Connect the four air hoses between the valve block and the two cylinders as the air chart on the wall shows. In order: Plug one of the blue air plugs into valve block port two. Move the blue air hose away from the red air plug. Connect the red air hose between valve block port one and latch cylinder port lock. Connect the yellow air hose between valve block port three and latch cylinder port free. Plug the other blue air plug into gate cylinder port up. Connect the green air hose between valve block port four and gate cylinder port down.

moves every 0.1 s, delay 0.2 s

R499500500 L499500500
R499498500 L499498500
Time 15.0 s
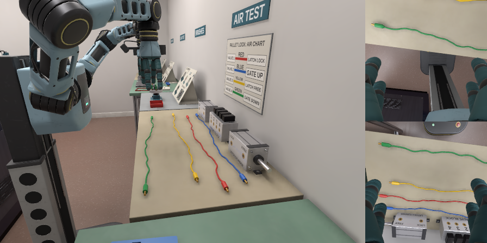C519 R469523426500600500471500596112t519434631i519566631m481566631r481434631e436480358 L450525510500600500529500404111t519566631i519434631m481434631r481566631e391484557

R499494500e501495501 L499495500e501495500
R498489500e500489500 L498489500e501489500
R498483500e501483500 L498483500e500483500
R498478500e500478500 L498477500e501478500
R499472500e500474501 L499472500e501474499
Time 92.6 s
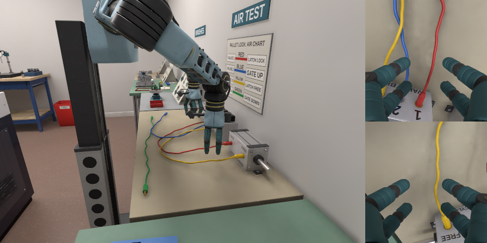C519 R519575407500600500525500597041t519471631i519528631m481529631r481472631e474481358 L508575506499600499449500586040t519529631i519472631m481472631r481528631e482486571

R462501487500523501500 L469502549501485500500
R463501488500523501500 L469502549501485501500
R463502488500524500500 L469503549500485501500
R463503487500524500500 L470504549500485501500
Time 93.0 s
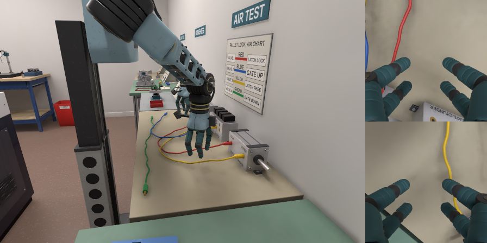C519 R507575402500600500551500586041t519471631i519528631m481529631r481472631e465477354 L498575523500600499435500576040t519529631i519472631m481472631r481528631e471484585

R463504487500524500500 L470505548501485500500
R463505487500523500500 L470506548501485500500
R463506487500523500500 L470506548501485500500e454490523
R463506487500524500500 L470506548501485500500
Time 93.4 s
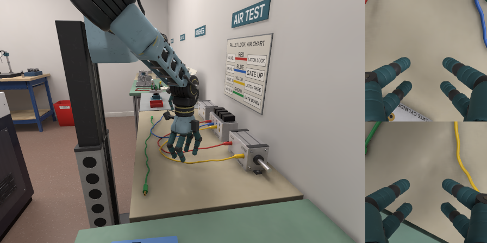C519 R494577398500600500573500569041t519471631i519528631m481529631r481472631e458472352 L488577539500600499422500563040t519529631i519472631m481472631r481528631e455482596

R463506487500524501500 L470506548501484500500
R463506487500524501500 L471506548501484500500
R463507487500523500500 L470507547500485500500
R463509487500523500500e485491498 L471509546501485500500
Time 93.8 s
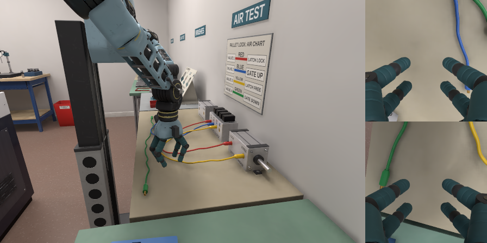C519 R482579393500600500589500546041t519471631i519528631m481529631r481472631e453467351 L479579555500600499412500548040t519529631i519472631m481472631r481528631e439479602

R465512488500523500500 L474512542501486500500
R468515489500521500500 L478515536501486500500
R474515491500517500500 L483515527501489500500
R482513493500512500500 L489513518501492500500
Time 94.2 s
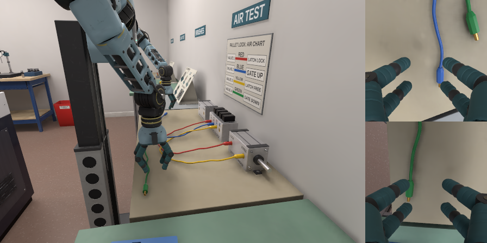C519 R471583389500600500598500521041t519471631i519528631m481529631r481472631e449465351 L470583570500600500405500532040t519529631i519472631m481472631r481528631e425476604

R490508496500507501500 L494508510
hold
hold
R498500500
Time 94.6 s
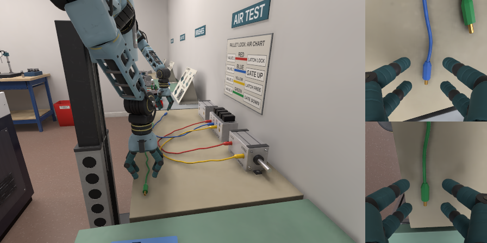C519 R466586388500600500599500510041t519471631i519528631m481529631r481472631e450466351 L468586575500600500403500526040t519529631i519472631m481472631r481528631e423476604

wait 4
R500501499 L500500499
hold
hold
R500500499
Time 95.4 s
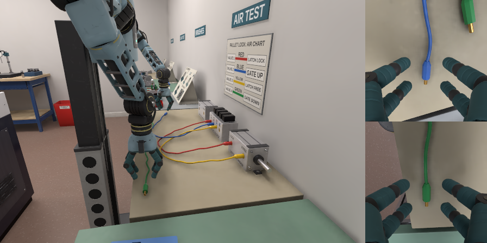C519 R466586388500600500599500510041t519471631i519528631m481529631r481472631e450466351 L468586574500600500403500526040t519529631i519472631m481472631r481528631e424476604

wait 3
L499509500499502500500t500495500i500505500m500505500r500495500
L498518500499504500500
L498525500500505500500t500495500i500505500m500505500r500495500
L498525500500504500500t500495500i500505500m500505500r500495500e513513498
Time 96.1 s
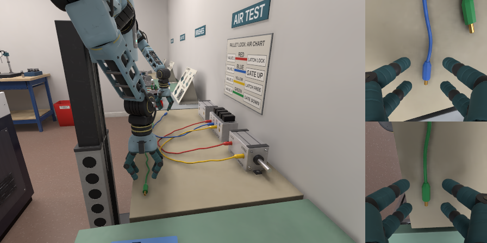C519 R466586387500600500599500510041t519471631i519528631m481529631r481472631e450466351 L468588574500600500404500527036t519527631i519474631m481474631r481527631e426477604

L499520500t500495500i500505500m500505500r500495500
L499514499t500495500i500505500m500505500r500495500
L499508499t500495500i500505500m500505500r500495500
Lt500495500i500505500m500505500r500495500
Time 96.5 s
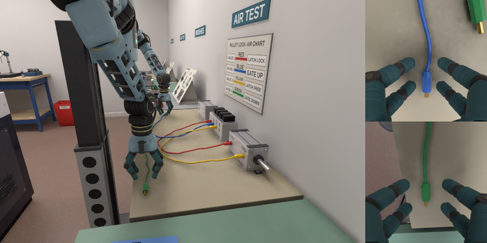C519 R466586387500600500599500510041t519471631i519528631m481529631r481472631e450466351 L467596574500600500405500531024t519520631i519480631m481479631r481521631e430481603

Lt500495500i500505500m500505500r500495500
Lt500495500i500505500m500505500r500495500
Lt500495500i500505500m500505500r500495500
Lt500495500i500505500m500501500r500499500
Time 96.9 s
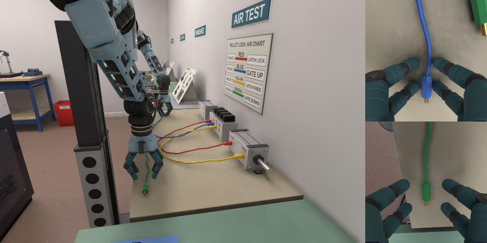C519 R466586387500600500599500510041t519471631i519528631m481529631r481472631e450466351 L467597574500600500405500531013t519515631i519485631m481485631r481516631e430482603

Lt500495500i500505500
Lt500494500i500505500
Lt500494500i500505500
Lt500494500i500506500
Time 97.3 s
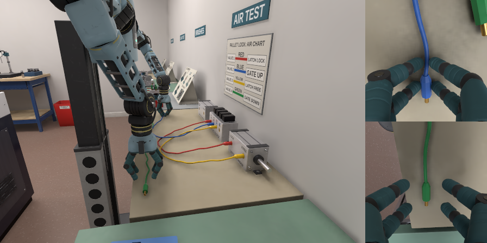C519 R466586387500600500599500510041t519471631i519528631m481529631r481472631e450466351 L467597574500600500405500531003t519510631i519490631m481485631r481515631e430481603

Lt500493499i500507499
Lt500496499i500503499
Lt500489495i500514493m500513495r500487495
Lt500482490i500525486m500523489r500477489
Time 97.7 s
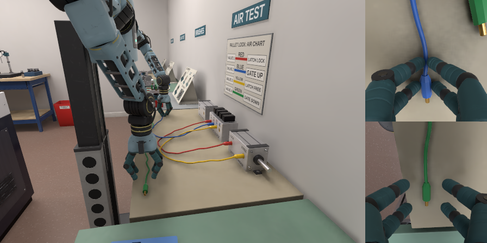C519 R466586387500600500599500510041t519471631i519528631m481529631r481472631e450466351 L467596574500600500405500531001t519509633i519491633m481485631r481515631e430481603

Lt500477487i500532480m500530484r500470484
hold
Li500531481
hold
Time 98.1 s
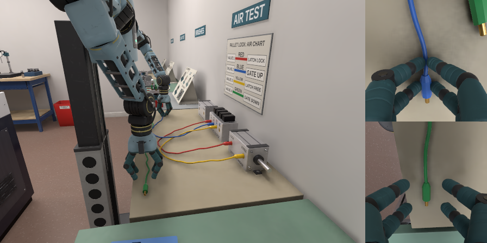C519 R466586387500600500599500510041t519471631i519528631m481529631r481472631e450466351 L467597574500600500405500531000t519508632i519492632m481487631r481513631e430481603

hold
L502497499500502500500
L504492499500506500500
L507484498500511500500
L511477497500516500500
L515475498500520500500
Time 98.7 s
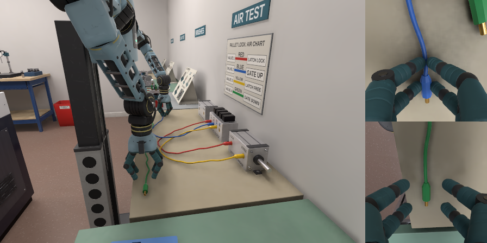C519 R466586387500600500599500510041t519471631i519528631m481529631r481472631e450466351 L468595574499600500406500535000t519508632i519492632m481487631r481513631e429481603

L520477499500522500500
L523480501499523500500
L526482502499524500500
L527482503499524500500
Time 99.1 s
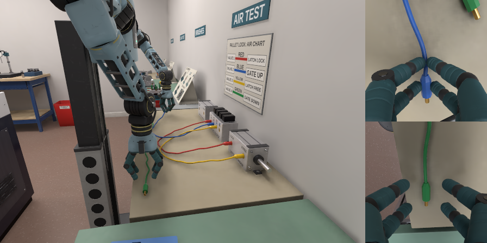C519 R466586387500600500599500510041t519471631i519528631m481529631r481472631e450466351 L473587573499600500416500555000t519508632i519492632m481487631r481513631e429478604

L527483502500524500500
L527485501500524500500
L528488501500524500500
L529490500500524500500
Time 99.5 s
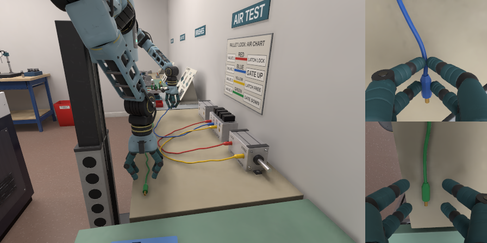C519 R466586387500600500599500510041t519471631i519528631m481529631r481472631e450466351 L482582574499600499435500576000t519508632i519492632m481487631r481513631e432478603

L530492499500523500500
L531494498500523500500
L531497497500523500500e529501493
L529502496500523500500
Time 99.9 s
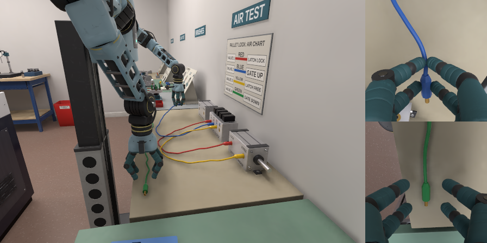C519 R466586387500600500599500510041t519471631i519528631m481529631r481472631e450466351 L491579574498600499455500589000t519508632i519492632m481487631r481513631e437478603

L528506495500521500500
L525513496500516500500
L521518498500511500500
L515518500
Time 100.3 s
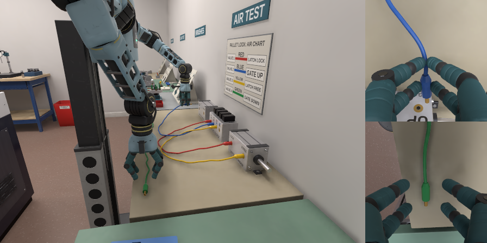C519 R466586387500600500599500510041t519471631i519528631m481529631r481472631e450466351 L503580573497600499483500599000t519508632i519492632m481487631r481513631e449480599

L510515501
L505509501
hold
hold
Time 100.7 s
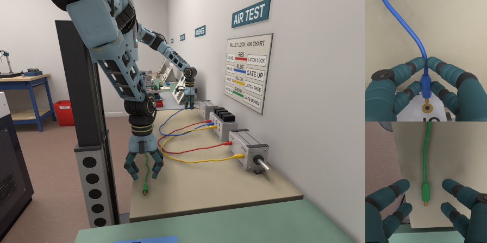C519 R466586387500600500599500510041t519471631i519528631m481529631r481472631e450466351 L508585573497600500490500599000t519507632i519492632m481487631r481513631e454483596

hold
hold
L501500500
L503500500
L505500501
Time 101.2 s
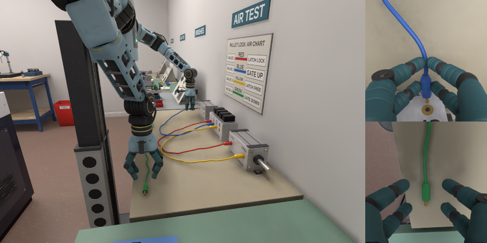C519 R466586387500600500599500510041t519471631i519528631m481529631r481472631e450466351 L509586573497600500490500599000t519507632i519492632m481487631r481513631e455483596

L506499501
L506499501
L506499501
L506499501
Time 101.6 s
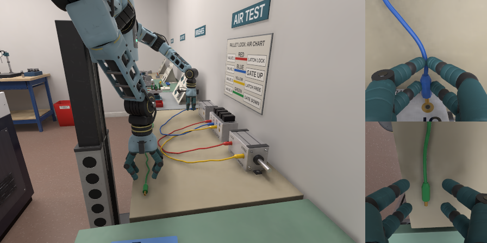C519 R466586387500600500599500510041t519471631i519528631m481529631r481472631e450466351 L511586573497600500490500599000t519507632i519492632m481487631r481513631e456484595

L506500501
L506500501
L506500501
L507499502
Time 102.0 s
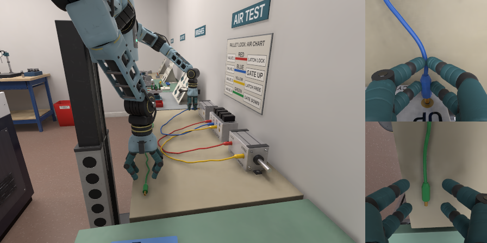C519 R466586387500600500599500510041t519471631i519528631m481529631r481472631e450466351 L513586573497600500490500599000t519507632i519491632m481487631r481513631e458484594

L507499502
L508499502
L508500501
L508500501
